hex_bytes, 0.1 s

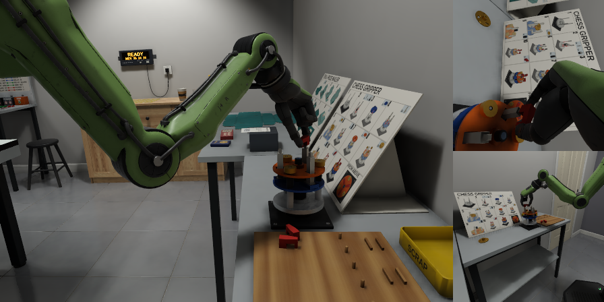R 160 178 691, 30 93 -21, 57 0 82, 16, tips 15 25 124, 15 68 125, 7 43 67, -10 41 59. Base. Camera 352, -1 27 96, 100 5 0

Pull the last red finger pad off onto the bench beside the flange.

7F88027EA800800800FEB800800800800800800800800800800800800800800800
